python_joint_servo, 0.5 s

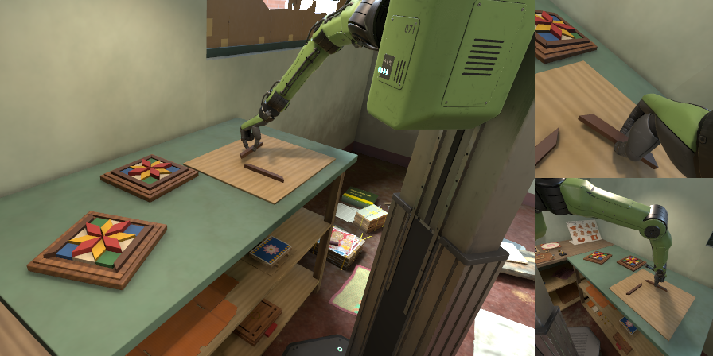R joints -60 76 70 -2 113, 195 -671 45, -6 5 -100, 73 -68 -8, 5, tips 15 31 124, 16 59 126, 7 44 68, -10 40 59. Torso joints 827. Base. Camera 504 525 572, -27 -84 -47, -96 26 9
arm.servo_j([-1.039, 1.332, 1.224, -0.042, 1.975])
arm.gripper.move(0.005)
arm.move_thumb(0.015, 0.031, 0.124)
arm.move_index(0.016, 0.059, 0.126)
arm.move_middle(0.007, 0.044, 0.068)
arm.move_ring(-0.010, 0.040, 0.059)
torso.move(0.827)
base.move(0.000, 0.000, 0.000)

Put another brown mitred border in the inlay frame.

arm.servo_j([-1.070, 1.573, 1.083, 0.447, 1.962])
arm.gripper.move(0.000)
arm.move_thumb(0.016, 0.040, 0.122)
arm.move_index(0.017, 0.051, 0.122)
arm.move_middle(0.007, 0.045, 0.063)
arm.move_ring(-0.010, 0.042, 0.056)
